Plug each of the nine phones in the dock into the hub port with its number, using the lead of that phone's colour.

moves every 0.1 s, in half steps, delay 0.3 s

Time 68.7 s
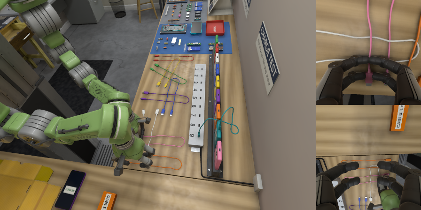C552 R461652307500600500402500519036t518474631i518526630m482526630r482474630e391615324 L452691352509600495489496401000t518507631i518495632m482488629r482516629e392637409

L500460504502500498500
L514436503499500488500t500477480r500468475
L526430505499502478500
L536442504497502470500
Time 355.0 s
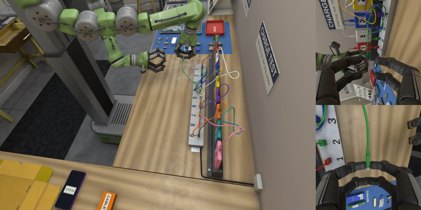C552 R515662456476597505405476518002t519491630i518509631m482505628r482495629e452598446 L491655441597523509477597505024t518520631i518480631m482480631r482520630e402637508

R494498502 L498498504
hold
hold
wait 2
L518502497
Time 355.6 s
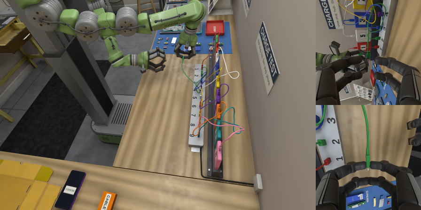C552 R514663456476597505405476518002t519491630i518509631m482505628r482495629e452599446 L491656442597523509477597505024t518520631i518480631m482480631r482520630e402638509

L538506496498498498500
L550510498
L550510500
L548510504498500500500
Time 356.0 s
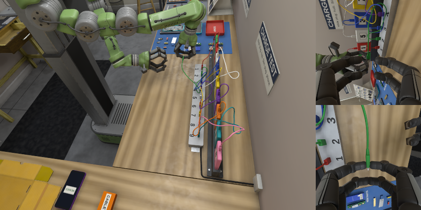C552 R514662456476597505405476518002t519491630i518509631m482505628r482495629e452599446 L493656442597523509477597505024t518520631i518480631m482480631r482520630e403637508

L546508504
L542508504
L540508506
L534508505
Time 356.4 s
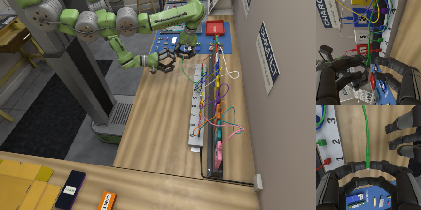C552 R514663456476597505405476518002t519491630i518509631m482505628r482495629e452599446 L504658442597522510477597503024t518520631i518480631m482480631r482520630e408637505

L528506503
L520502503
L516502503
hold
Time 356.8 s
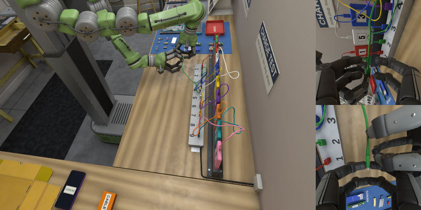C552 R514663456476597505405476518002t519491630i518509631m482505628r482495629e452599446 L513660442597522510477597503024t518520631i518480631m482480631r482520630e412636502

hold
hold
Lt500494500i500505500m500505500r500495500
hold
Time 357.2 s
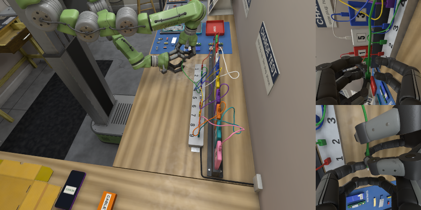C552 R514663456476597505405476518002t519491630i518509631m482505628r482495629e452599446 L516661443597522509477597503024t518520631i518480631m482480631r482520630e414636502

Li500505500m500505500r500495500
Lt501497500i500505500m500505500r500495500
Li500505500m500505500r500495500
Lt500498500i500505500m500505500r500495500
Lt500497500i500505500m500500499r500500499
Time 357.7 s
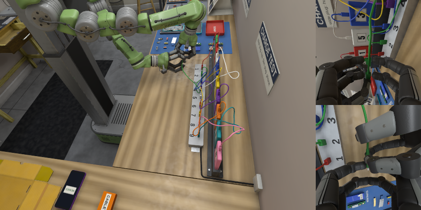C552 R514663456476597505405476518002t519491630i518509631m482505628r482495629e452599446 L516661443597522509477597503014t518514631i518484631m482485631r482516631e414636502

Lt500496500i500505500r500501500
Lt500496500i500505500
Lt500496500i500505500
Lt500496500i500503500
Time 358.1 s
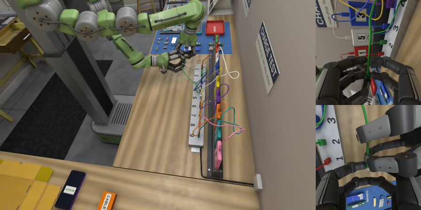C552 R514662456476597505405476518002t519491630i518509631m482505628r482495629e452599446 L516661443597522509477597503004t519511631i518491631m482487631r482513631e414636502

Lt500498499i500501499r500499499
Lt500499498i500504497m500503499r500496498
hold
Lm500504499r500496499
Li500504498m500503499
hold
Lt500495497i500509495m500508496r500491495
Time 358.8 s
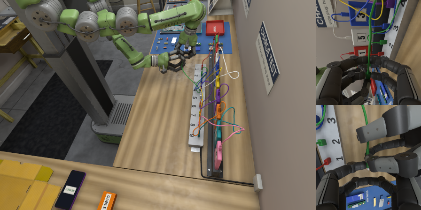C552 R514662456476597505405476518002t519491630i518509630m482505628r482495629e452599446 L516661443597522509477597503000t519508630i518495630m482488630r482512631e414636502

Lt500486490i500521484m500521486r500479485
Lt500479483i500529472m500530475r500470474
Lt500479483i500530471m500531473r500469473
Lr500468473
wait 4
Rt500511492i499481487m500483489r500517489
Rt500499500i500499500m500499500r500501500
Ri500501500m500501500r500499500
Rt500498500
Rt500498500i500502500m500501499r500499499
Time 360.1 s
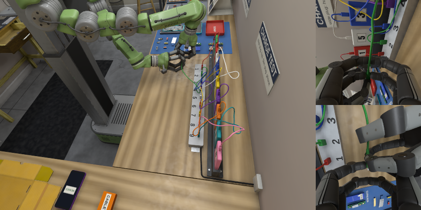C552 R514662456476597505405476518002t519491630i518509631m482505629r482495629e452599446 L516661443597522509477597503000t519506629i518497629m482488630r482512630e414636502

Rt500497500i500502500m500502500r500498500
Rt500493500i500508500m500509501r500491501
Rt500492500i500510499m500512501r500489501
Ri500507500r500490501
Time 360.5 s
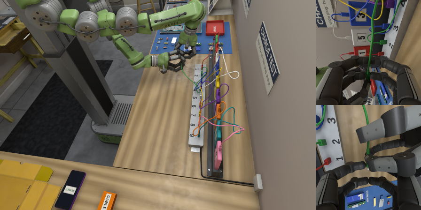C552 R514662456476597505405476518007t519488631i518511631m482507629r482493629e452599446 L516661443597522509477597503000t519506629i518497629m482488630r482512630e414636502

Rt500498500i500503500
hold
hold
hold
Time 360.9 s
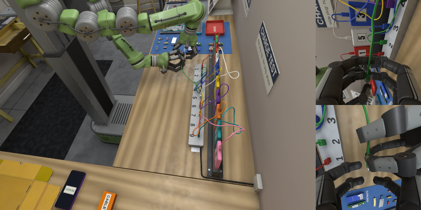C552 R514662456476597505405476518024t519480631i518520631m482518630r482482631e452599446 L516661443597522509477597503000t519506629i518497629m482488630r482511630e414636502

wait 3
R498490506500500498500
R505476518500500496500
R511450518498500490500 L486494501
R514422507495500482500 L462490498
R516402499495500478500 L432484495
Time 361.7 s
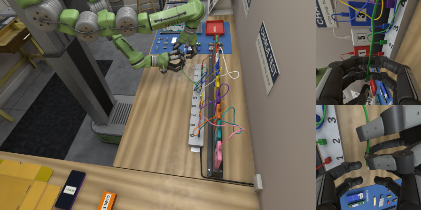C552 R515662456477597505405476518024t519480631i518520631m482519630r482480631e452599446 L516661443597522509477597503000t519506629i518497629m482488630r482511630e414636502

R516396497495500478500 L406476492
R509416484495500482500 L404476494
R498454462 L420482495
R487486434 L458482502496500498500
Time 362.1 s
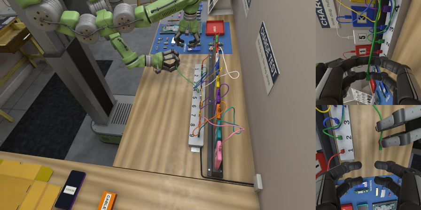C552 R519645458490599502402490519024t519480631i518520631m482519630r482480631e450595448 L506659442597523509477597503000t519506629i518497629m482488630r482511630e410637504

R482492411 L507480514486500499500
R478492397 L545472528476500499500
R473490393 L568464539470500499500
R465492395500500500500 L578456547464502502500
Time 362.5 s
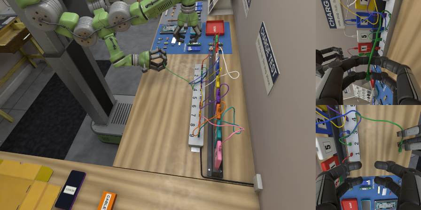C552 R519636448496600501402496519024t519480631i518520631m482519630r482480631e447592444 L493654442597522508478597501000t519506629i518497629m482488630r482511630e403637508

R458498398 L582454550458502502500
R450508402 L584452552454500502500
R442516408498500500500 L584452552450500502500
R434524413 L584454550446498504500
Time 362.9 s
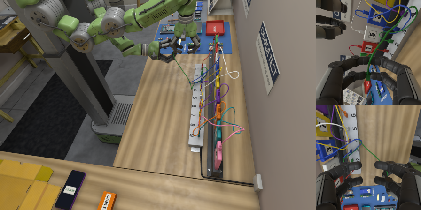C552 R515634428496600501402496519024t519480631i518520631m482519630r482480631e442592433 L506648448597524503477596482000t519506629i518497629m482488630r482511630e406638513

R430528417498500498500 L584454550444498504500
R430528417 L586452550444498506500
R430528419 L586452552444496508500
R430528419500500500500 L586454548444496510500
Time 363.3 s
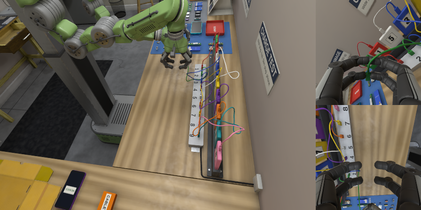C552 R502638405497600501402497519024t519480631i518520631m482519630r482480631e433596425 L526638460596525494475580445000t519506629i518497629m482488630r482511630e410637517

R430528419 L590458542446496510500
R430528419498500498500 L595464528450494510500
R433528421 L601476510452492510500
R441524432 L588506496456492508500
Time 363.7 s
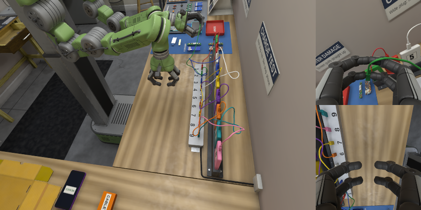C552 R487645388499600501402499519024t519480631i518520631m482519630r482480631e421602418 L545628470595527486474550417000t519506629i518497629m482488630r482511630e420633518

R456516448 L562548491460490508500
R471510469 L534572495466490507500
R485504489 L514566495472492505500
L502542500482496503500
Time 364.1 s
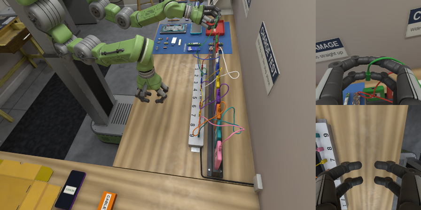C552 R475650372500600500402500519024t519480631i518520631m482519630r482480631e413607413 L564626472595527482477518404000t519506629i518497629m482488630r482511630e435627515

R498496504 L498518500492498502500
hold
R498498502500500498500 L498500500
hold
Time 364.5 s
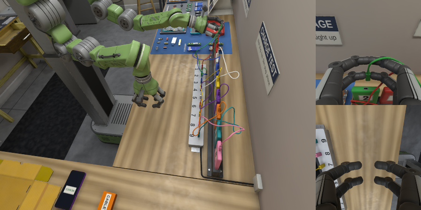C552 R472651368500600500402500519024t519480631i518520631m482519630r482480631e411608412 L568638471595527482482500402000t519506629i518497629m482488630r482511630e438630515

hold
hold
hold
hold
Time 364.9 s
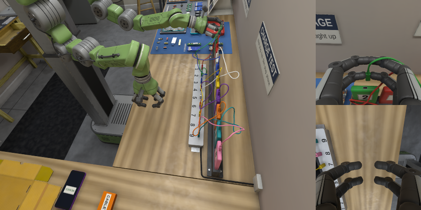C552 R472651368500600500402500519024t519480631i518520631m482519630r482480631e411608412 L568638471595527482482500402000t519506629i518497629m482488630r482511630e438630514

R500498504
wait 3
L492502506
L488508511500502502500
L487510513500502504500
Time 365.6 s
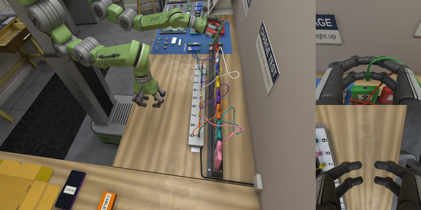C552 R473651369500600500402500519024t519480631i518520631m482519630r482480631e411608412 L568638471595527482482500402000t519506629i518497629m482488630r482511630e438630514

L489508513
L494506508
L498504504
L500504502
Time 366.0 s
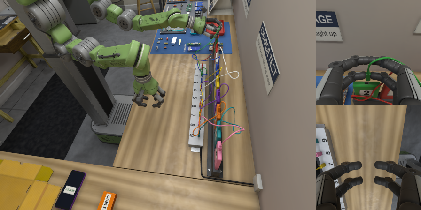C552 R473651369500600500402500519024t519480631i518520631m482519630r482480631e411608412 L566640473594529482481500402000t519506629i518497629m482488630r482511630e437631515

L500506502
L500506502
L500508502
L500512502
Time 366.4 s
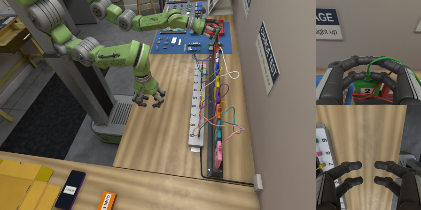C552 R473651369500600500402500519024t519480631i518520631m482519630r482480631e411608412 L566641473594529482481500402000t519506629i518497629m482488630r482511630e436631516

L498518504
L498524504
L498530504
L498534502
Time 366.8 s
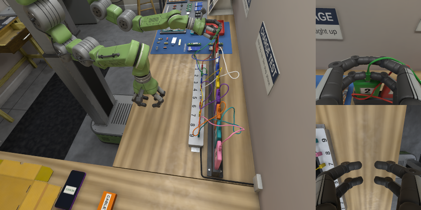C552 R472651369500600500402500519024t519480631i518520631m482519630r482480631e411608412 L566642473594528482481500402000t519506629i518497629m482488630r482511630e437631516

L498530502
L498524502t500479483
R500498502
Lt499479483
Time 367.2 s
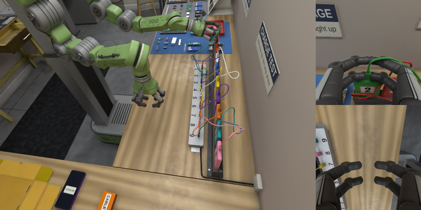C552 R472651369500600500402500519024t519480631i518520631m482519630r482480631e411608412 L566644473594528482481500402000t519506629i518497629m482489629r482510629e437632516

hold
Lt499480483m500531475r500470475
L496516504t500487489i500521481m500524483r500477483
L496510504t501502498i500501495m500506495r500495495
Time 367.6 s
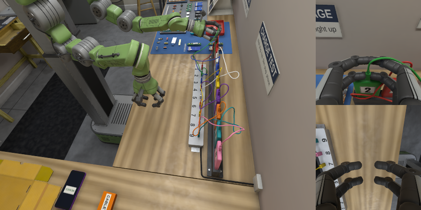C552 R472651369500600500402500519024t519480631i518520631m482519630r482480631e411608412 L566644473594528482481500402000t518506629i518496630m482489629r482510629e437632516

L498506504t501514503i500484501m500492501r500509501
L498502502t500514501i500483501m500490501r500511501
L498498502t500511502i500485503m500489502r500511502
L494488502t500501500i500497501m500499501r500502501
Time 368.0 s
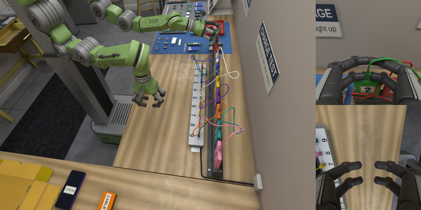C552 R473651369500600500402500519024t519480631i518520631m482519630r482480631e411608412 L566644473594529482481500402000t518508629i518496628m482488629r482511629e437632516

L480490505t501504500i500496501m500497501r500503501
L466490507t501511499i500491500m500493500r500507500
L456490510t500519501i500486502m500486502r500513502
L450490512500500502500t500522507i500483509m500483509r500516509
